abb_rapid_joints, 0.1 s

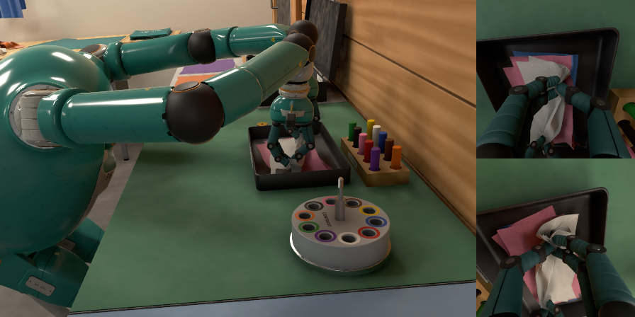R joints 117 65 -68 88 101 -99 -117, 562 -198 39, -9 2 -100, -97 21 9, 0, tips 0 -11 143, 12 4 142, -12 0 146. L joints 131 19 -74 38 -84 100 37, 619 -43 44, -7 2 -100, 98 -20 -7, 0, tips 0 10 142, 12 -1 144, -12 -1 146. Torso joints 298. Base. Camera 381 -1054 433, 8 91 -40, 99 -11 -7
T_ROB_R: MoveAbsJ [116.6,65.3,-68.0,88.5,100.5,-99.1,-116.8], vmax, fine, tool0;
T_ROB_R: g_MoveTo 0.0;
T_ROB_R: Set_thumb [0.0,-10.6,142.6];
T_ROB_R: Set_index [11.5,3.6,141.9];
T_ROB_R: Set_middle [-11.5,-0.3,145.7];
T_ROB_L: MoveAbsJ [130.9,19.2,-74.4,38.4,-84.5,99.7,36.6], vmax, fine, tool0;
T_ROB_L: g_MoveTo 0.0;
T_ROB_L: Set_thumb [0.0,9.9,142.1];
T_ROB_L: Set_index [11.5,-1.2,143.6];
T_ROB_L: Set_middle [-11.5,-1.2,146.1];
Set_torso [297.8];
Set_base [0.0,0.0,0.0];

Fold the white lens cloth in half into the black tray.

T_ROB_R: MoveAbsJ [117.0,66.2,-67.5,90.4,100.5,-99.2,-117.1], vmax, fine, tool0;
T_ROB_R: Set_thumb [0.0,10.6,130.6];
T_ROB_R: Set_index [11.5,-6.2,136.8];
T_ROB_R: Set_middle [-11.5,-22.7,132.5];
T_ROB_L: MoveAbsJ [130.6,21.1,-74.1,42.8,-84.5,98.7,40.6], vmax, fine, tool0;
T_ROB_L: Set_thumb [0.0,-11.1,130.1];
T_ROB_L: Set_index [11.5,14.8,134.5];
T_ROB_L: Set_middle [-11.5,21.0,132.9];
